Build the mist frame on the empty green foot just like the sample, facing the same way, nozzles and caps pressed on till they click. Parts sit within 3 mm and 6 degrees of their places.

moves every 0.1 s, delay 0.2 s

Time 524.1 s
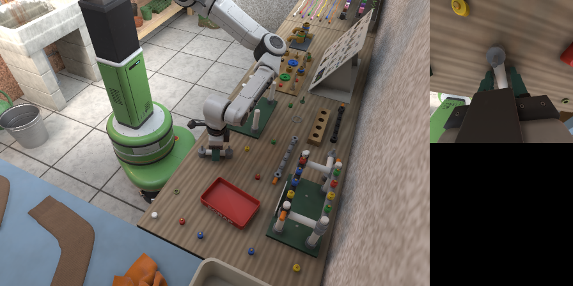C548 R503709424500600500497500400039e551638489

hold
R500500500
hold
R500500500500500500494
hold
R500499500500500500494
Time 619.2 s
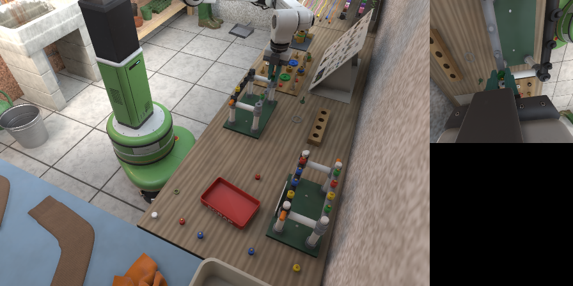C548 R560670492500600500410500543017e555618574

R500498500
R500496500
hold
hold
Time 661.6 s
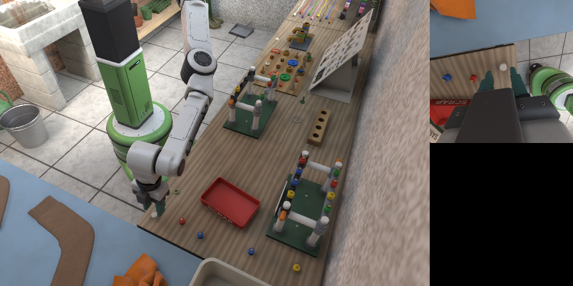C548 R455700360497600493410500543039e488625439

R497519500
R498517499
R499511499
R500506500
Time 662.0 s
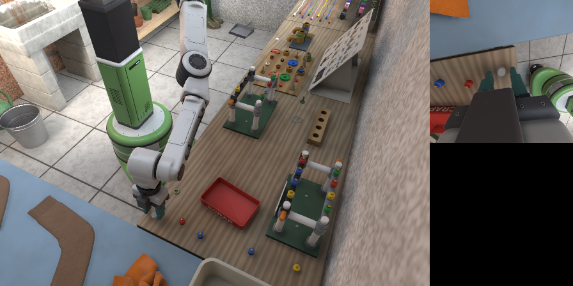C548 R454707361496600493410500543039e484627440

R500503500
hold
hold
hold
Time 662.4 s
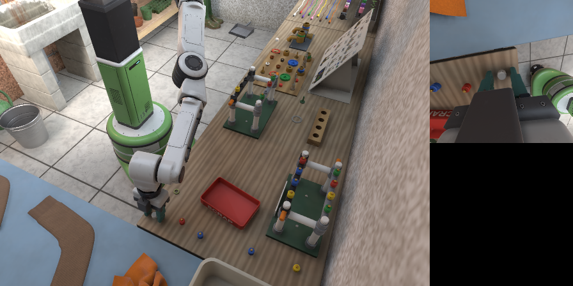C548 R454709360497600493410500543039e481628440

R500500500500500500461
hold
hold
R500499500
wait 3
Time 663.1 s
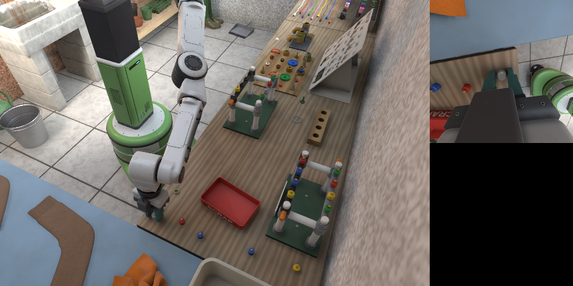C548 R454709360496600493410500543023e481628440

hold
R500496500
R500490500
R503483505
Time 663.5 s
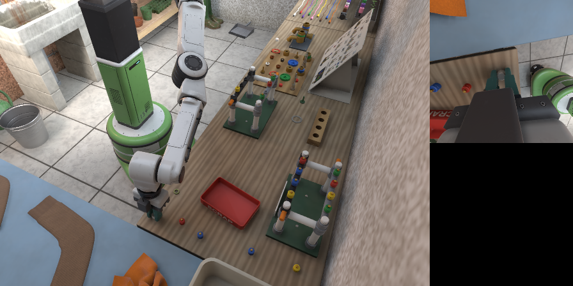C548 R454709360496600493410500543018e481628440

R509479514e543498505
R515478523e553498508
R520480533
R524482541
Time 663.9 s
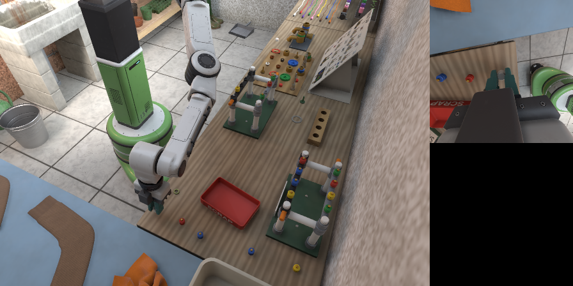C548 R457702364497600492410501543018e491627441

R528483545
R529482546e554501528
R530482546e550498530
R530482546e546498532
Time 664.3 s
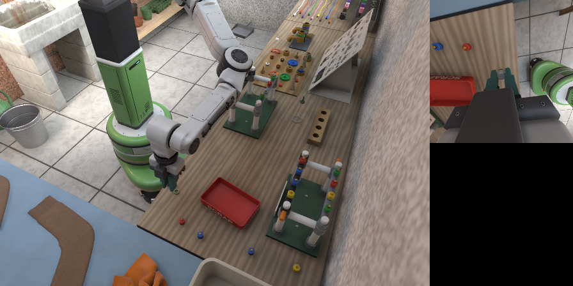C548 R467694381497600492410500543018e516629449

R529482546e541499533
R529482546e539498535
R529482546e537497537
R529482546e534497539
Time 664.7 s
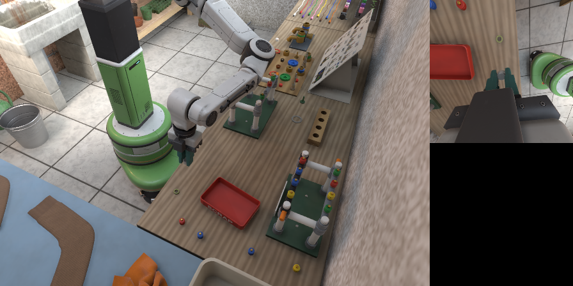C548 R479687400496600492410500543018e536628463

R529482546e532495541
R529482546e530493543
R529482546e527493544
R529481546e525492547
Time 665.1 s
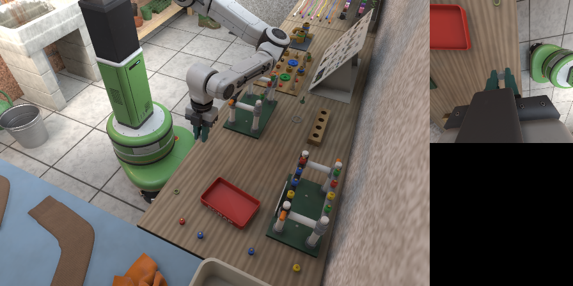C548 R491679420497600492410500543018e551627480

R530482546e522492550
R530482546e520491554
R529482545e516489554
R529481545
